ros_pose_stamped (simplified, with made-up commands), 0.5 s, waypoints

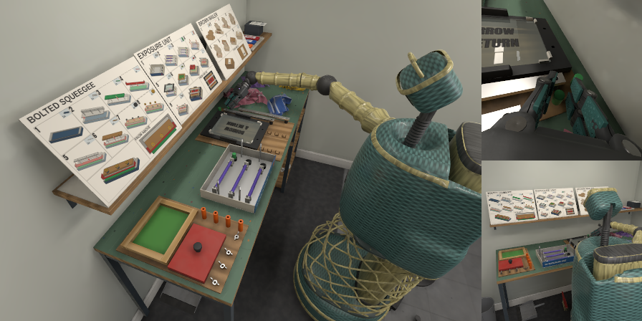R 1015 -360 60, 30 76 -58, 93 -37 0, 28. Camera 242 929 937, 34 -65 -68, -88 -48 2
pose: {position: {x: 1.0147, y: -0.3604, z: 0.0598}, orientation: {x: -0.734, y: -0.500, z: -0.380, w: 0.259}}
gripper: {position: 0.0280}

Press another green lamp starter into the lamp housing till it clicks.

pose: {position: {x: 1.0153, y: -0.3601, z: 0.0570}, orientation: {x: -0.734, y: -0.500, z: -0.380, w: 0.258}}
gripper: {position: 0.0000}
